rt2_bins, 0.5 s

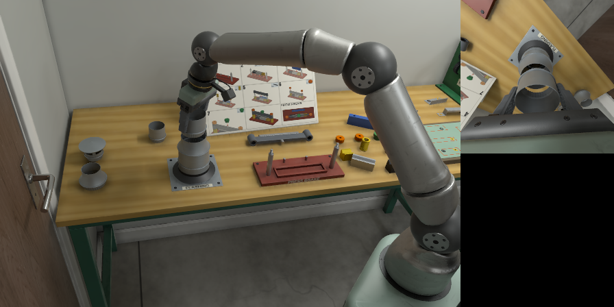R 676 81 182, 21 2 -98, -9 100 0, 72. Base. Camera 85 750 777, 45 -65 -62, -80 -60 5

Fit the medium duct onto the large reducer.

0 127 127 127 128 128 128 111 128 128 128
